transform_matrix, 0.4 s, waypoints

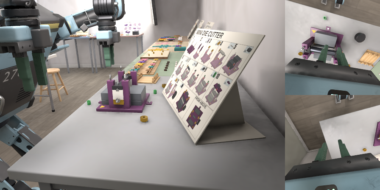R 370 -284 187, 0 -1 -100, 1 100 -1, 37. L 412 107 156, 0 0 -100, 0 100 0, 29. Base. Camera 689 -704 311, -18 93 -33, 98 17 -4
right matrix: -1.000 0.012 0.003 0.370 0.012 1.000 -0.006 -0.284 -0.003 -0.006 -1.000 0.187; gripper: 0.037
left matrix: -1.000 0.002 -0.002 0.412 0.002 1.000 0.002 0.107 0.002 0.002 -1.000 0.156; gripper: 0.029
base: 0.000 0.000 0.000

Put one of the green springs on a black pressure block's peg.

right matrix: -1.000 0.012 0.003 0.370 0.012 1.000 -0.005 -0.284 -0.003 -0.005 -1.000 0.187
left matrix: -1.000 0.003 -0.001 0.328 0.003 1.000 -0.001 0.053 0.001 -0.001 -1.000 0.051; gripper: 0.036
